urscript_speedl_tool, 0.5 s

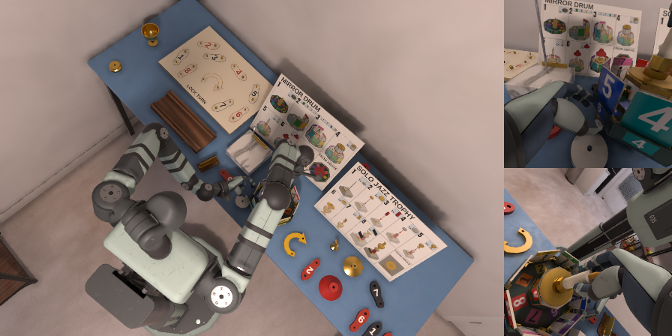R 221 1385 400, -1 100 -1, -68 -1 -73, 15, tips 13 23 105, 21 51 106, 5 49 105, -8 36 47. L 127 1531 445, 76 57 -31, -37 0 -93, 36, tips 13 -15 104, 20 -64 105, 5 -63 105, -8 -34 56. Base. Camera 1586, 8 94 33, 100 -9 0

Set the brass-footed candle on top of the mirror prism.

speedl(in_tool([0.001, 0.000, 0.001, 0.00, 0.00, -1.17]), a=5) # right
rq_move(186) # right
set_thumb([-0.001, -0.017, 0.001]) # right
set_index([0.001, 0.015, 0.002]) # right
set_middle([0.001, 0.016, 0.003]) # right
set_ring([0.000, 0.000, 0.000]) # right
speedl(in_tool([0.000, 0.000, 0.000, 0.00, 0.00, 0.00]), a=5) # left
rq_move(143) # left
set_thumb([0.000, 0.000, 0.000]) # left
set_index([0.000, 0.000, 0.000]) # left
set_middle([0.000, 0.000, 0.000]) # left
set_ring([0.000, 0.000, 0.000]) # left
set_base([0.000, 0.000, 0.000])
